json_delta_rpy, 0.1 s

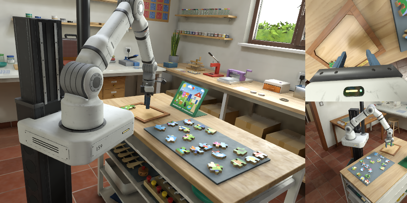R 25 547 68, -1 0 -100, 61 -79 0, 62. Base. Camera 617 -569 507, -42 85 -31, 88 47 8

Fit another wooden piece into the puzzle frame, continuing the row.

{"arm": {"position": {"x": 26.0, "y": -8.0, "z": 0.2}, "rotation": {"roll": 0.1, "pitch": 0.3, "yaw": -7.5}}}
